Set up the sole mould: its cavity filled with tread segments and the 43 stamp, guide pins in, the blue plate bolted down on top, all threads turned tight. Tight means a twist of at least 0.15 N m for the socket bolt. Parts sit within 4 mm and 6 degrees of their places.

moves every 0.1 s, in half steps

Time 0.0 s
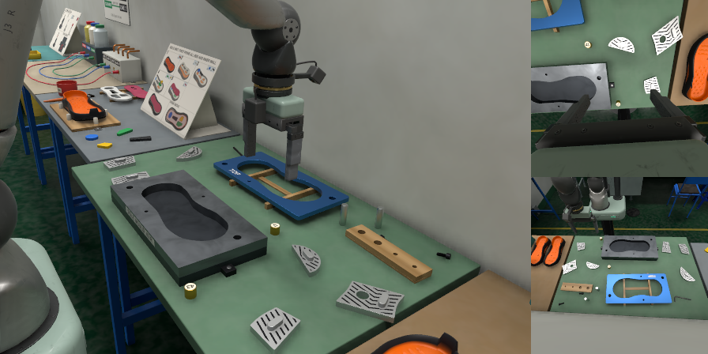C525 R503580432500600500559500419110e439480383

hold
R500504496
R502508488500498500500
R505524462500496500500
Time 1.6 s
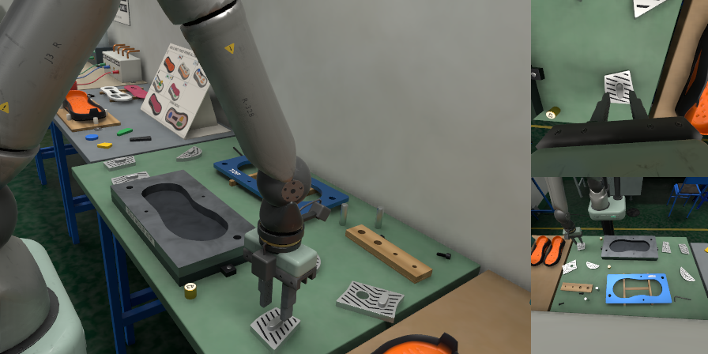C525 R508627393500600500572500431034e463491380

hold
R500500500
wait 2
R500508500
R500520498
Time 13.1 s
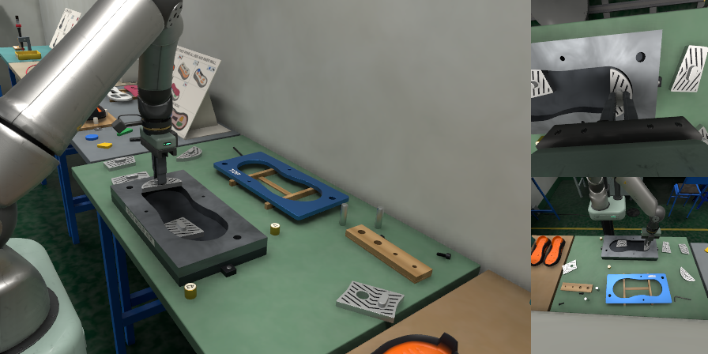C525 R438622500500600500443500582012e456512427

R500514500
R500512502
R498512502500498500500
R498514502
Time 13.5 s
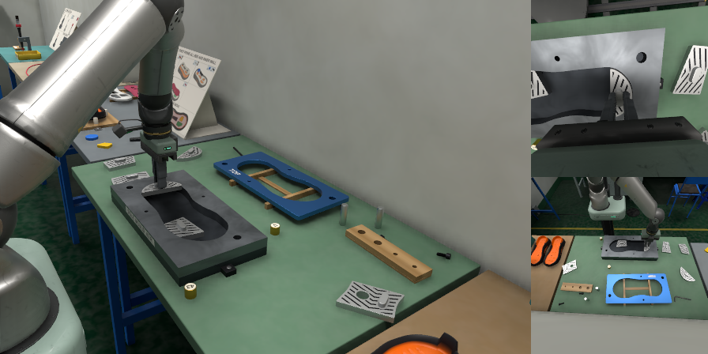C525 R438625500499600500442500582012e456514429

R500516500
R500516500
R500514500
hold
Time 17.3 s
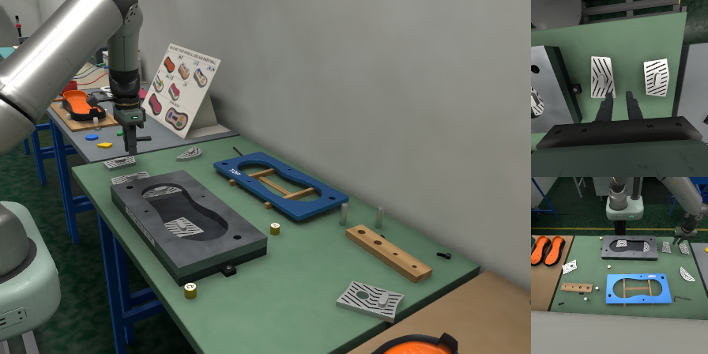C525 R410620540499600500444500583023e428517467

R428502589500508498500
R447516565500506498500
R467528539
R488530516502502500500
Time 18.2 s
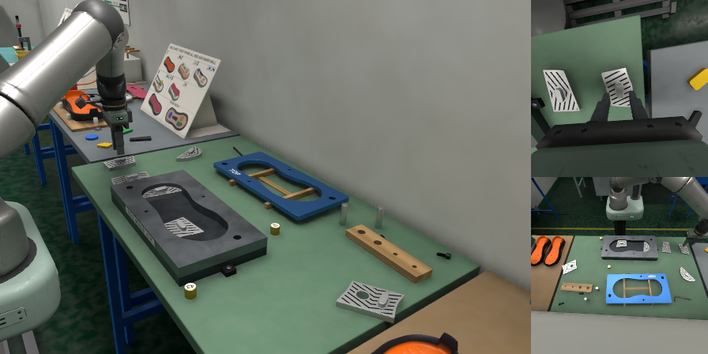C525 R395627558500600500449500586034e418529479

hold
R502514500
R502528500
R502532500
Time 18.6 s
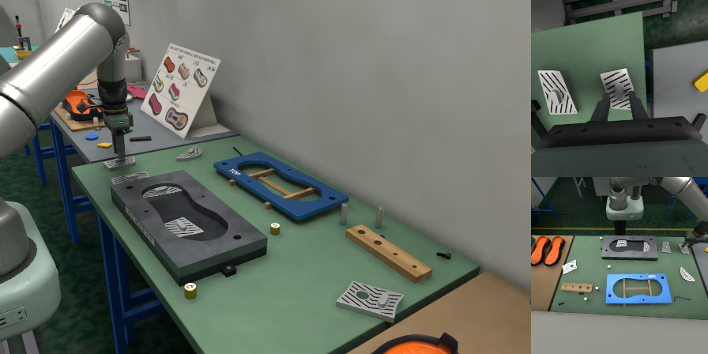C525 R396631558500600500449500586034e418531480

R500526500
R500520500
R500514500
hold
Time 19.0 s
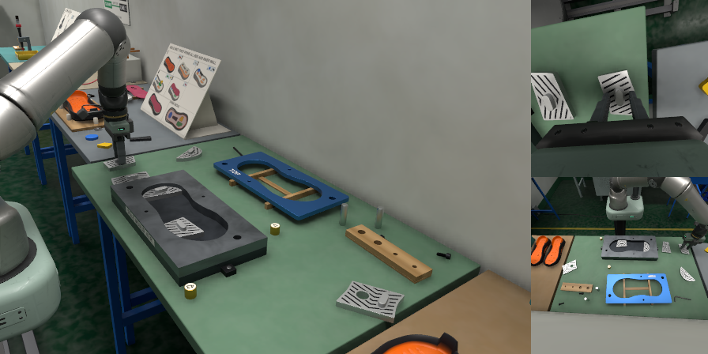C525 R395634558500600500449500586034e418533481

hold
R500500500500500500466
hold
hold
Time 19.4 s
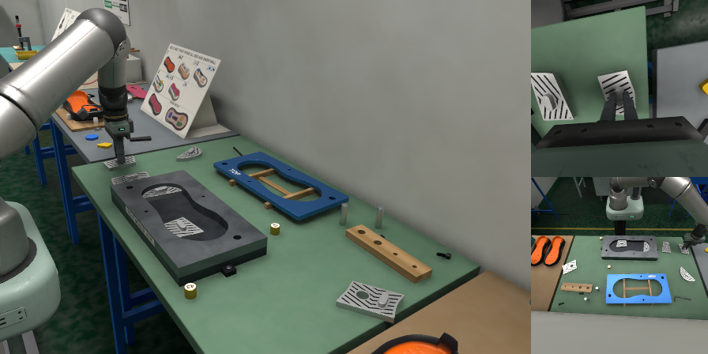C525 R395634558500600500449500586012e418533481

hold
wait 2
R506488492500502502500
R514474482500508502500
R537448457500520500500
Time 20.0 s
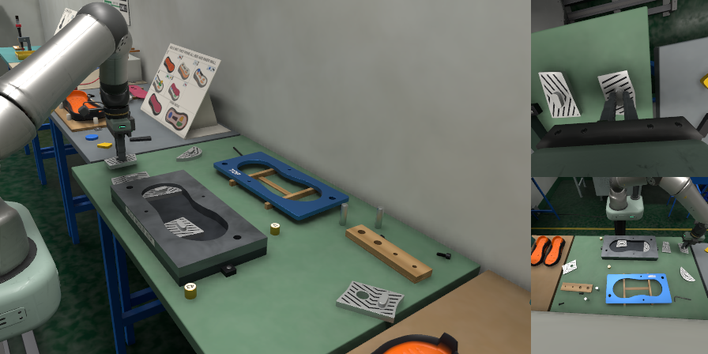C525 R398631555499600500453500588012e419531479

R555428431500532500500
R574434409500542500500
R584456398498548500500
R588478392498552500500
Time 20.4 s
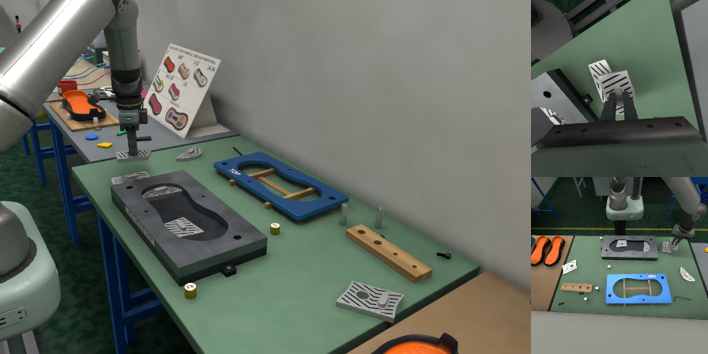C525 R414619535500600500484499599012e427511463

R588492390498552500500
R586498392498550500500
R588500394498550500500
R588500392498550500500
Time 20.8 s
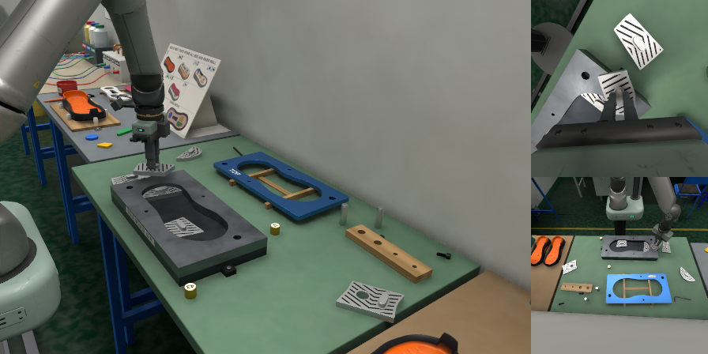C525 R434619511500600500523500597012e431499447

R586500392500550500500
R586498394500550500500
R586498394498550500500
R586500394498550500500
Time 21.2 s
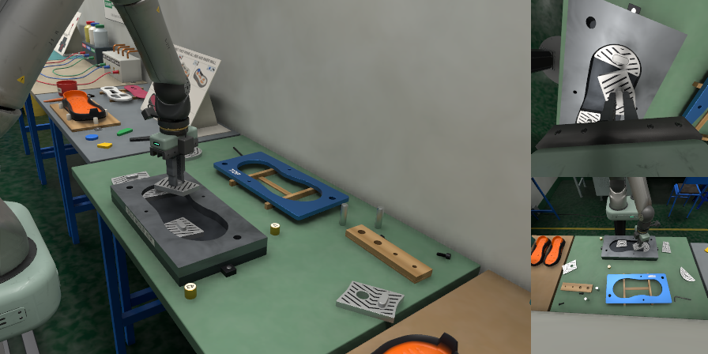C525 R453619487500600500558500582012e433493432

R584500396500548500500
R576506403500544500500
R566512419498538500500
R543514449498524500500
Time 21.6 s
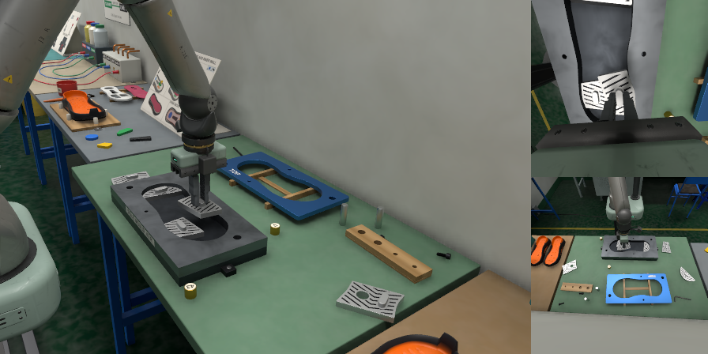C525 R468620468499600500580501560012e436491422

R523510474500512500500
R508504490
hold
hold
hold
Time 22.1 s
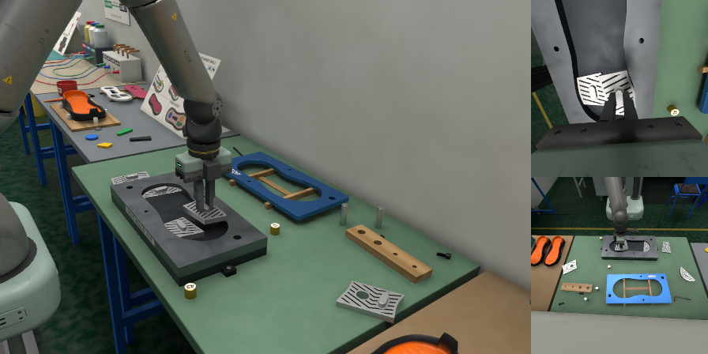C525 R470622466499600500582500557012e438491421

R498502500
R498506500500502500500
R500512500
R500514500
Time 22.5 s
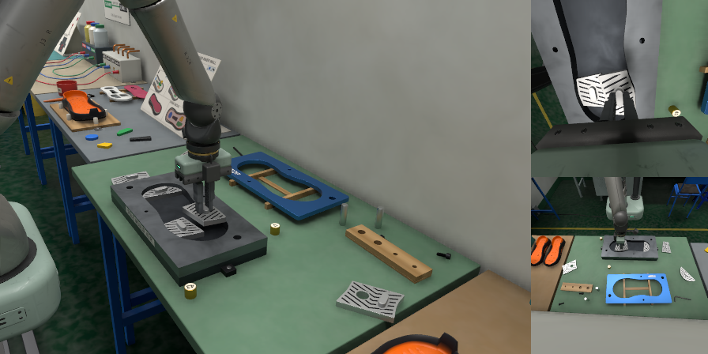C525 R470623466499600500582501557012e439492422

R502514502
R502512502
R502512502
R500514502
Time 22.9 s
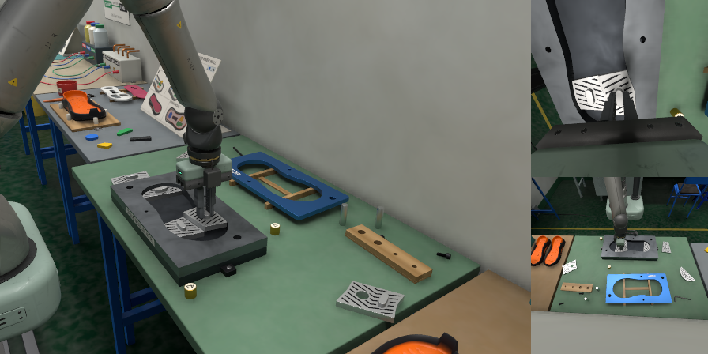C525 R470626466499600500582501557012e441494423

R500516500
R500514500
hold
R500502500
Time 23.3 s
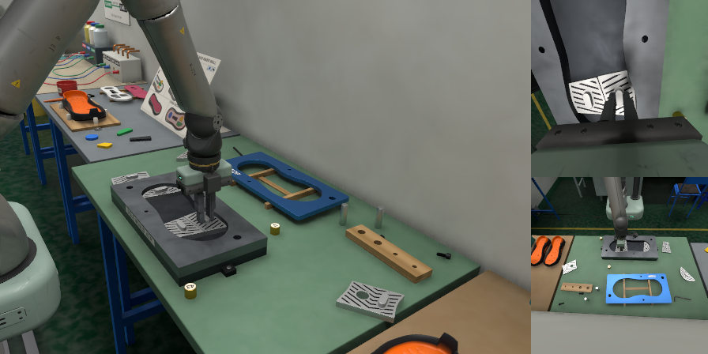C525 R470629466499600500582500557012e442495425

R500502500500500500500
hold
R500502500500500500510
R500502500500500500508
hold
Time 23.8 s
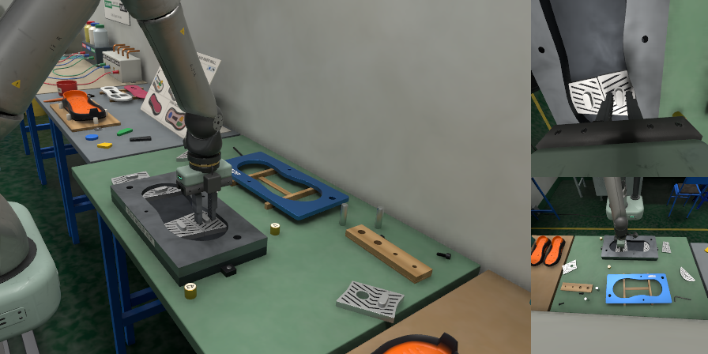C525 R470629467499600500582500557020e442495425

hold
R500500498
R500490498
R502476498
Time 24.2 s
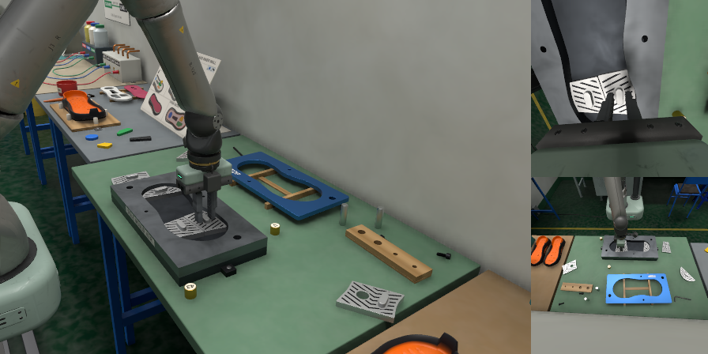C525 R470627466499600500582501557020e441495424

R510462494500504500500
R526458485500510500514
R555472465500520500500
R581492446500530500500
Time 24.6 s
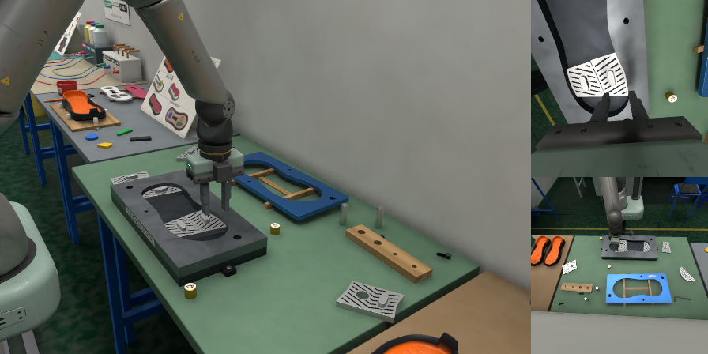C525 R476621462500600500587500550034e440492419

R601500434500538500500
R609500428500540500500
R613500426500542498500
R614502424500542498500
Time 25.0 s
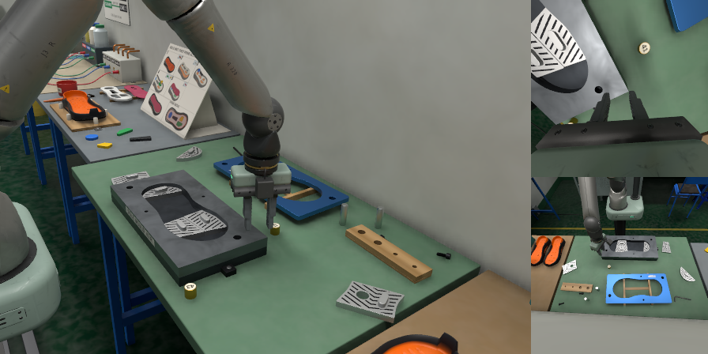C525 R503621445500600500598500518034e448496412

R612500424500542500500
R614500424500542500500
R613502426498542498500
R613502426498542498500
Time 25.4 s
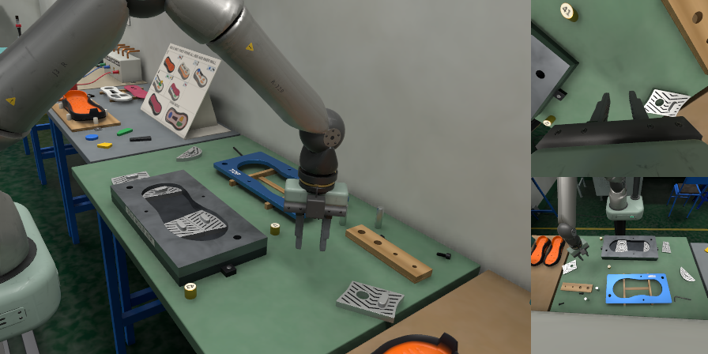C525 R528621428500600500599500486034e459505407

R613502426500542500500
R611506428500542498500
R599522434500538498500
R581534448500530498500
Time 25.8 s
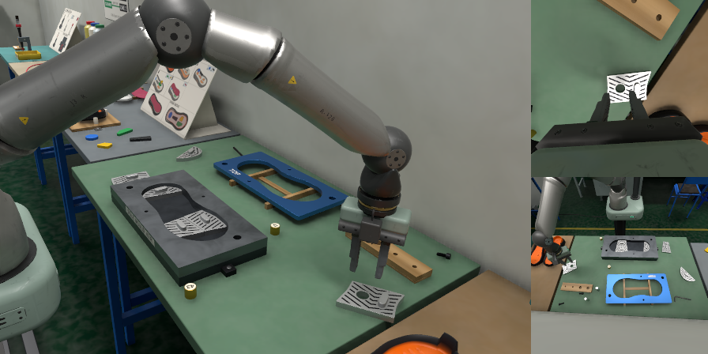C525 R548623415500600500592500460034e471520402

R555530463500520498500
R528516483500510498500
R510504494
hold
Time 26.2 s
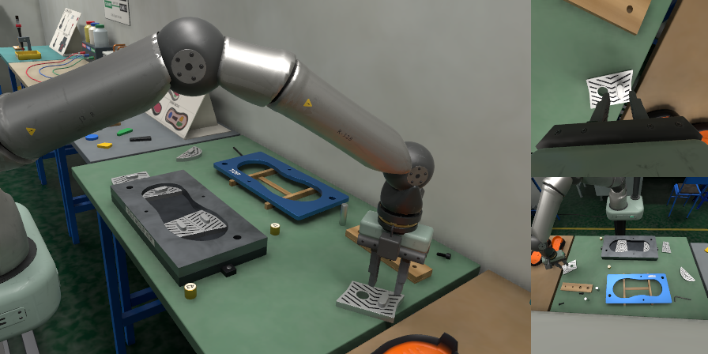C525 R556627409500600500587500451034e475529401

R500500502500500500500
hold
hold
R500514498
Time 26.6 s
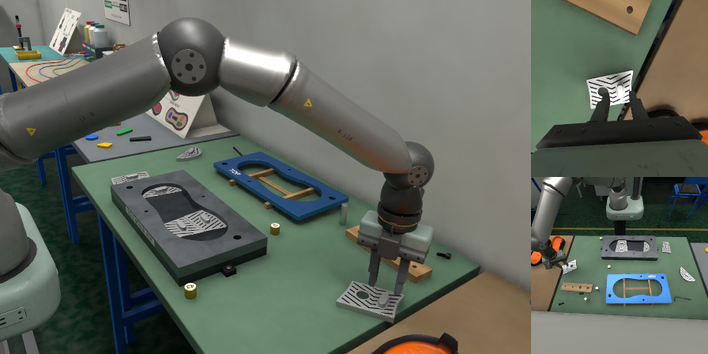C525 R557627410500600500587500451034e475529401

R500526496
R500530498
R500526500
R500520500
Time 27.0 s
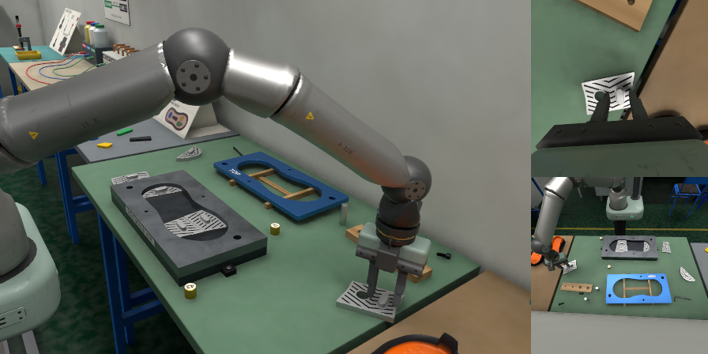C525 R556633409500600500587500451034e477532401

R500512500
R500504500
hold
R500500500500500500466
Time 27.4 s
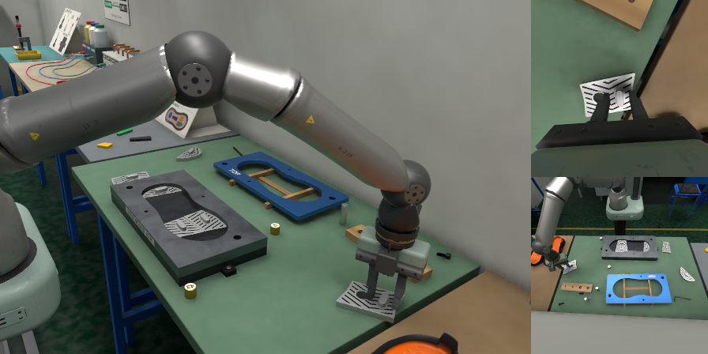C525 R557634409500600500587500451034e477533401

hold
hold
hold
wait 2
R500488500
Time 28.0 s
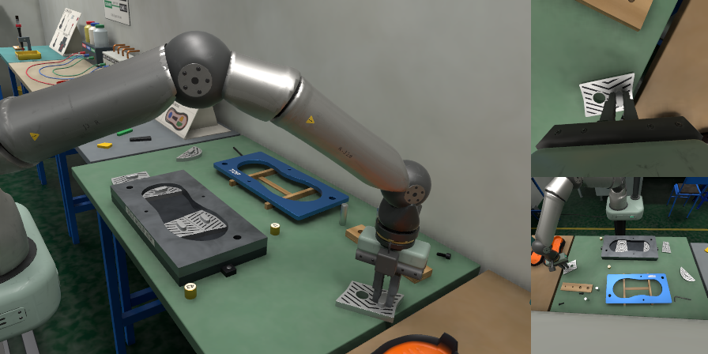C525 R556634409500600500587500451013e477533401

R498474502
R490446508500496500500
R474426517500492500500
R445432539500482500500
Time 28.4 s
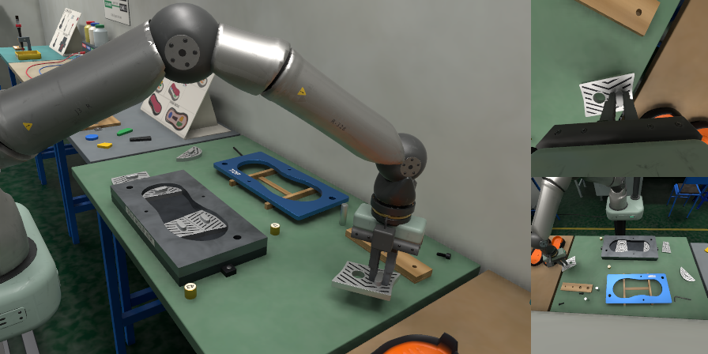C525 R552622412501600500589499455013e473524401

R417456560500474502500
R399480574500468502500
R388492578500464500500
R384498580500462502500
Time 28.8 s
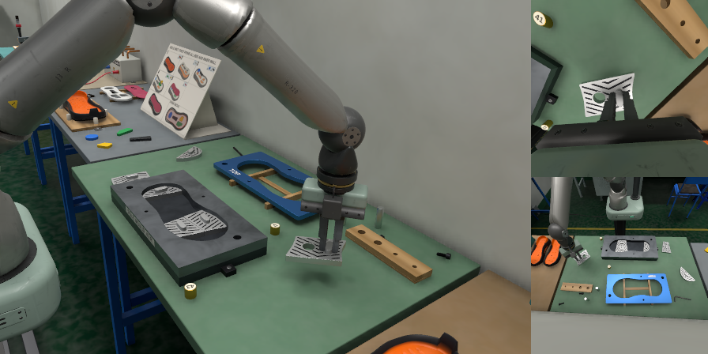C525 R530618428501600500598499479013e461508406

R386498582500464502500
R386498580500464502500
R386498580500464502500
R386498580500464502500
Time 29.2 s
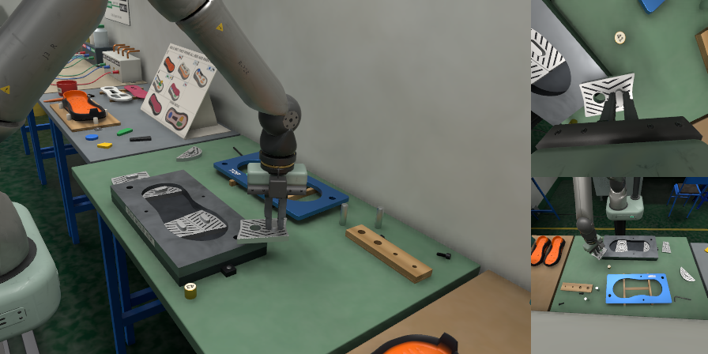C525 R505618446500600500600500507013e450497412

R386498582500464500500
R384498582500462500500
R386498580500462502500
R386498580500464502500
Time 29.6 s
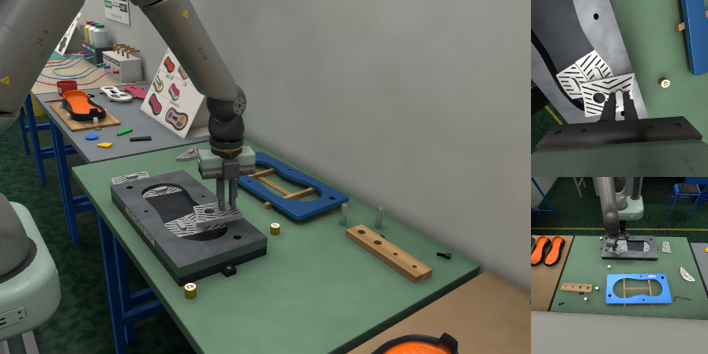C525 R479618464501600500594500535013e440492419

R388500580500464502500
R399506572500468500500
R415512560500472500500
R443512539500482502500
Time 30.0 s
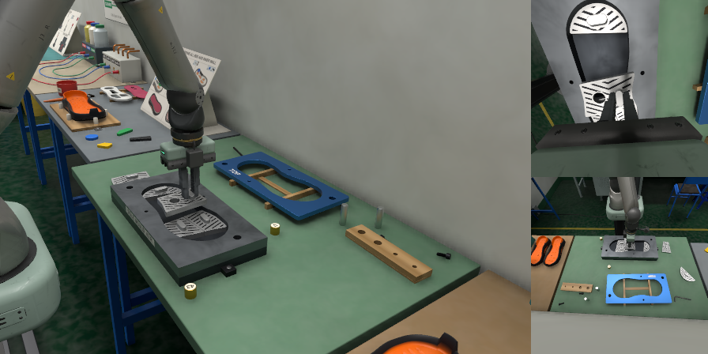C525 R459620478501600500583500555013e433490428

R470510521500490502500
R490504508
R498500502
hold
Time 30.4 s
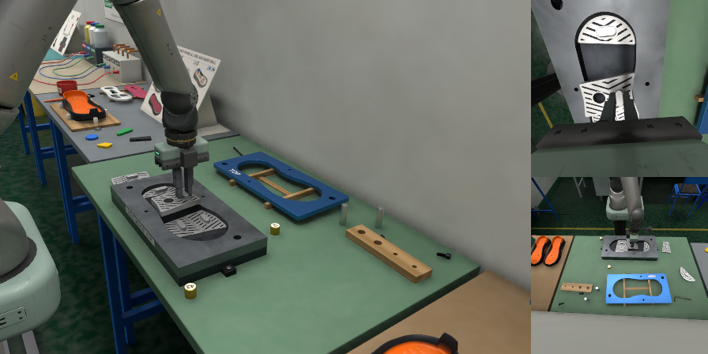C525 R456621480500600500582500557013e433491430

hold
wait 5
R502502500
R504508502
R502512502
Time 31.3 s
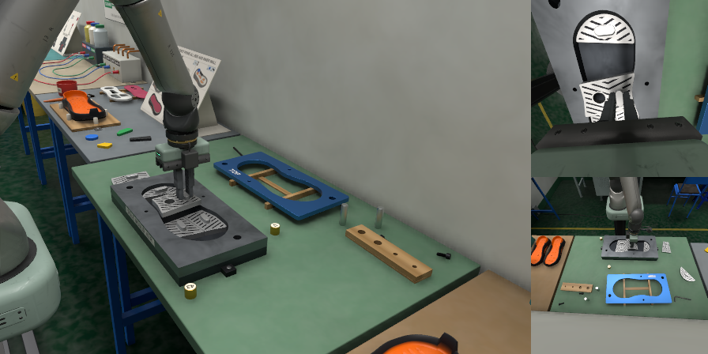C525 R457622480500600500582500557013e433492430

R500514500
R498512500
R500512500
R500514500
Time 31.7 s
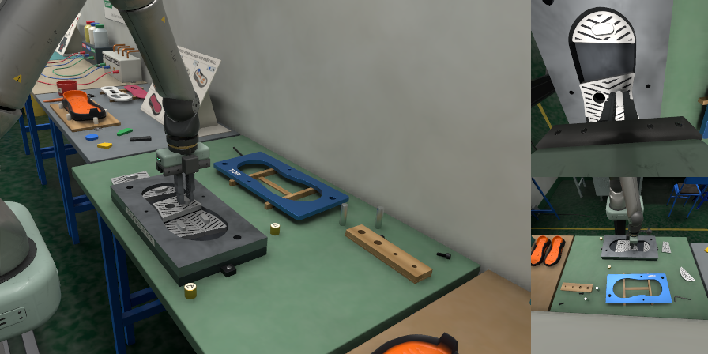C525 R457625480500600500582500557013e435493432

R500516500
R500516500
R500520500
R500520500
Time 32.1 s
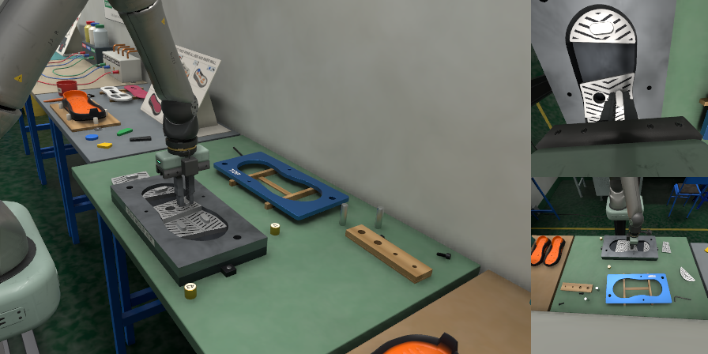C525 R457627480502600499582499557013e434494434

hold
hold
hold
R502508498
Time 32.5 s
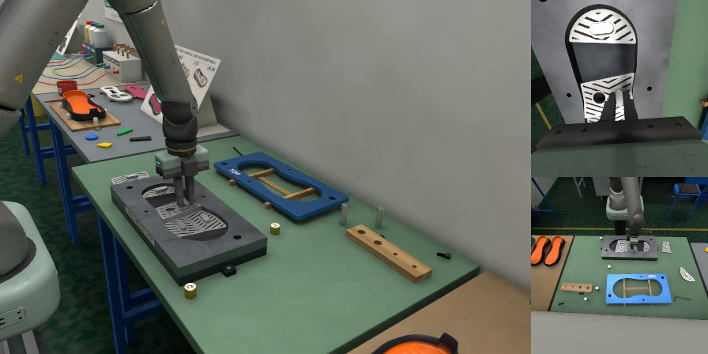C525 R457627480502600499582499557013e434494434

R502498498
R502486498
R500472498
R500468500
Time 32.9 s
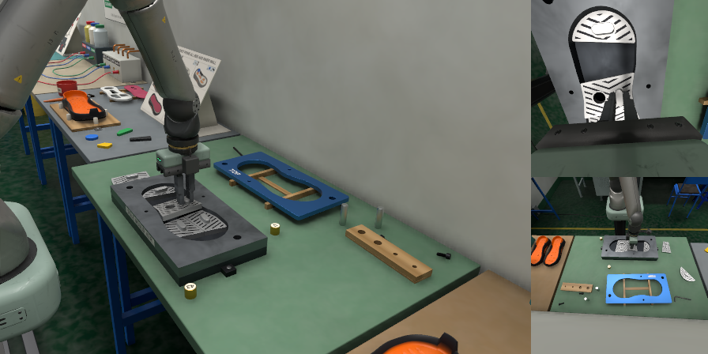C525 R457624480500600500582500557013e434493431

R500476500
R500486500
hold
hold
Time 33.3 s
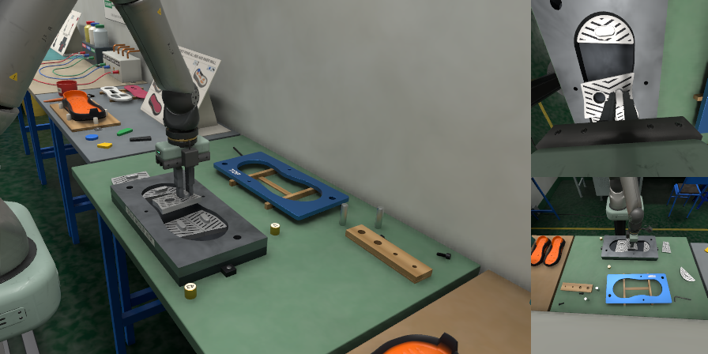C525 R457621480500600500582500557013e433491429

hold
R500506502512500508500
R498510502520500516500
R500512500516500512500
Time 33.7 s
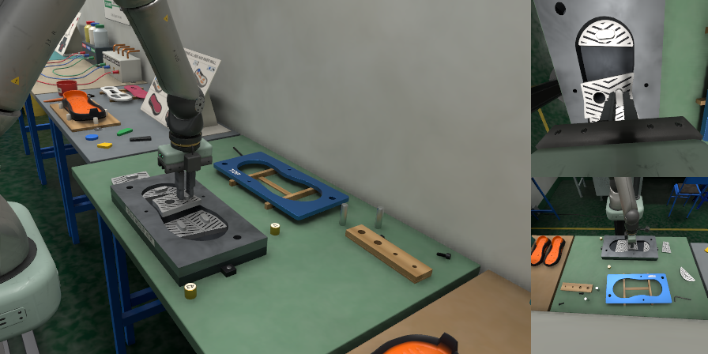C525 R457622480493599509582501557013e437492426

R500514500
R500514500
R500512498
R500514500
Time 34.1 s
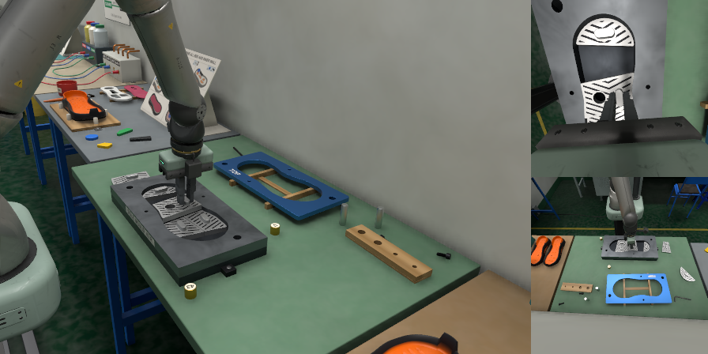C525 R457625480493599510582500557013e440494425

R500516500
R500516500
R498512500
R500506500
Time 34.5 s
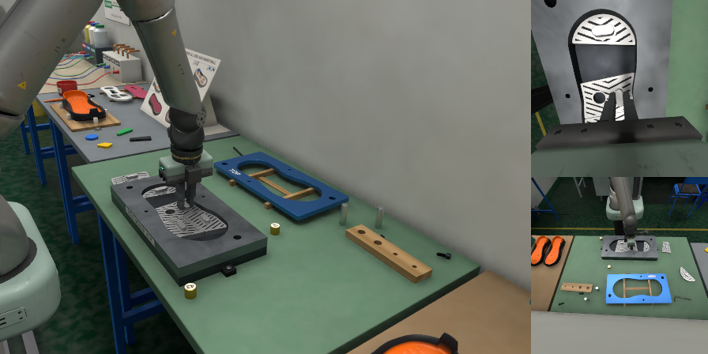C525 R457629481493599510582500557013e441496427

hold
hold
hold
R500502500500500500510
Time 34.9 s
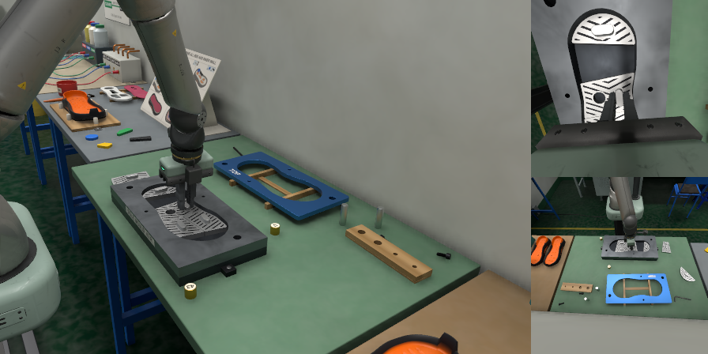C525 R457629480493599510582500557013e442496427

R500502500500500500508
hold
hold
R496496504500496500500
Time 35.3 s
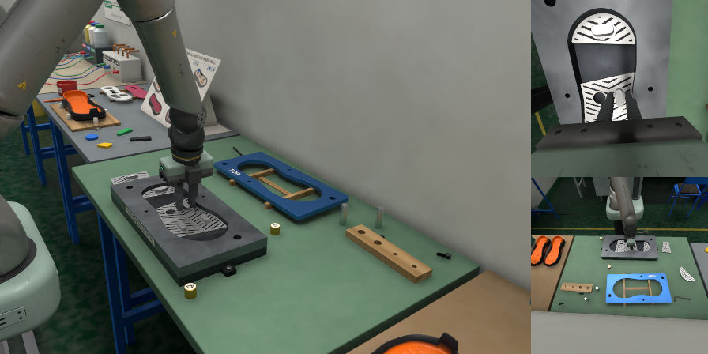C525 R457629480493599510582500557021e442496427

R490482510498492500500
R471468529498476498500
R447460555498452496500
R428466579496434496514
